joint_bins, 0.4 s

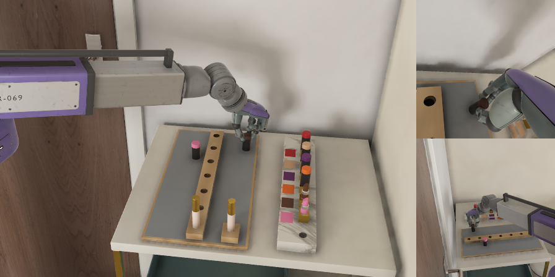R joints -46 80 177 11 -44 -18, 542 572 872, 0 0 -100, 51 86 0, 14, tips 15 33 121, 24 63 123, 6 62 123, -9 31 76, -18 32 67. Torso joints 690. Base. Camera 874 -530 1619, -31 77 -55, 93 37 0

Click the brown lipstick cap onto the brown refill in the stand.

130 137 125 128 119 128 0 129 130 127 128 126 127 127 124 127 128 127 125 128 127 125 128 128 128 128
